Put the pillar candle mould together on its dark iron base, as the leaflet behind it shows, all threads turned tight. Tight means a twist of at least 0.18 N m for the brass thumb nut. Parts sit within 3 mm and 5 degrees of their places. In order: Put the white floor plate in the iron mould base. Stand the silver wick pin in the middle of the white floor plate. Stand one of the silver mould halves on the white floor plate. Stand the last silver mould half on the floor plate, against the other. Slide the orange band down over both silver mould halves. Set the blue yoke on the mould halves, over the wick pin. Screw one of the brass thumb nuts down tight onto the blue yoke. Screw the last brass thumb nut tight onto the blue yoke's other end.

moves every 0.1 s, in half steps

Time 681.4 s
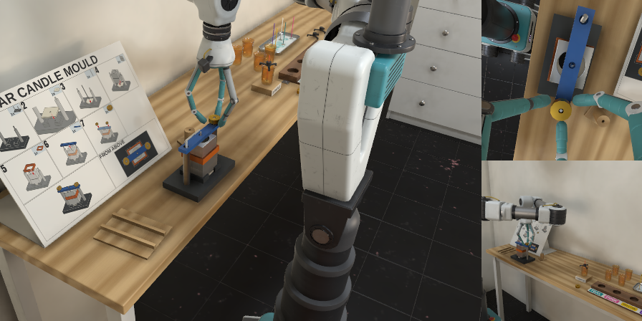C536 R495644489500600500423500564034t500477700i520512699m479512700e552580556

R502498496500350500500e508498501
R502498496500350500500
R502498496500348500500
R501498498500356500500
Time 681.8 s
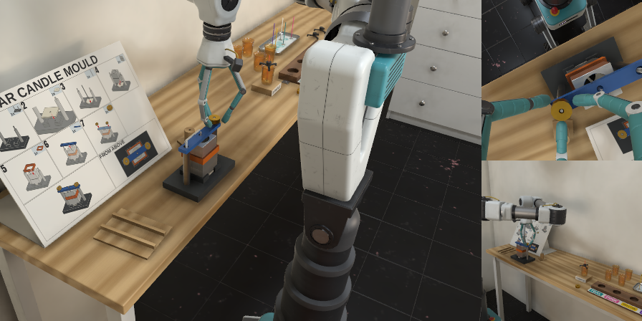C536 R495644489500600500402500481034t500477700i520512699m479512700e552580556

R501498498500398500500
R501498498500446500500
hold
hold
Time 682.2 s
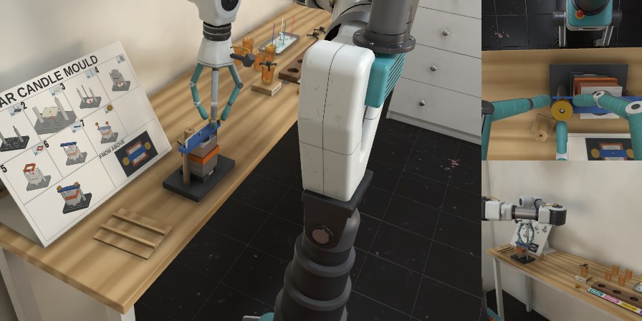C536 R495644489500600500414500449034t500477700i520512699m479512700e552580556

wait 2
Rt500506500i496498501m505497500
Rt500511500i491495501m510494500
Rt500504499i496497499m505497499
Rt500507497i490494496m510495496
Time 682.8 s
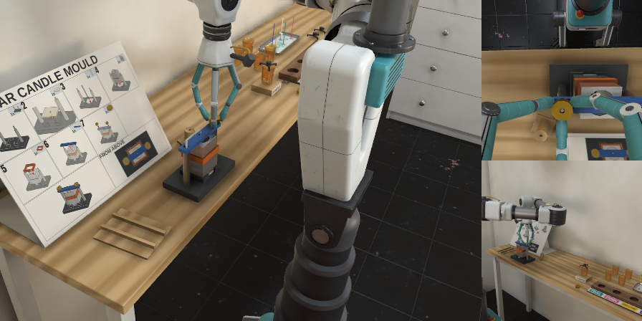C536 R495644489500600500414500450024t500483700i516510701m484509700e552580556

R500498496t500511496i486491494m514492494
hold
R500496496502524501500i487492495
R502496496502568501500e506494501
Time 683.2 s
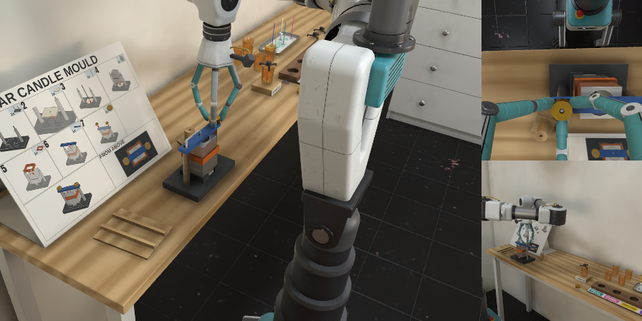C536 R495644489500600500412500452022t500483699i515509699m485509699e552581556

R502496496500608500500m512492495
R502496496500632500500
R499496497500640500500
R499496497500642500500e508498501
